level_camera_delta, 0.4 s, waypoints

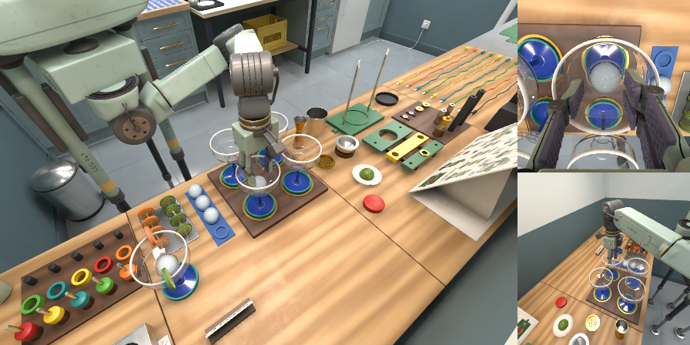R -20 439 397, 0 100 0, -82 0 -58, 46. Base. Camera 605, -3 74 67, 100 5 0

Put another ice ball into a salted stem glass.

R479457465500500500500 B500500500
